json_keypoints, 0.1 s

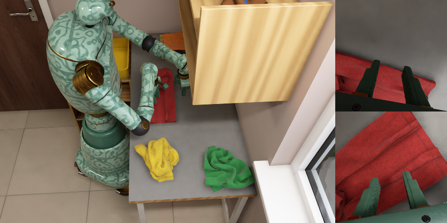R 338 -60 892, 14 -3 -99, -40 -92 -3, 37. L 486 -19 901, 0 1 -100, 9 -100 -1, 37. Base. Camera 342 -1187 2193, 3 62 -78, 100 -5 0
{"right": {"points": [321.1, -56.4, 1011.1, 349.3, -34.1, 893.0, 326.6, -86.7, 891.6]}, "left": {"points": [486.1, -21.0, 1021.4, 488.3, -47.7, 901.1, 483.2, 8.7, 901.8]}, "base": [0.0, 0.0, 0.000]}

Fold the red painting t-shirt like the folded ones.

{"right": {"points": [321.6, -43.2, 1011.8, 347.9, -20.5, 893.4, 332.1, -75.6, 893.2]}, "left": {"points": [489.1, -43.4, 1017.9, 486.8, -70.7, 897.7, 490.5, -14.2, 898.1]}}
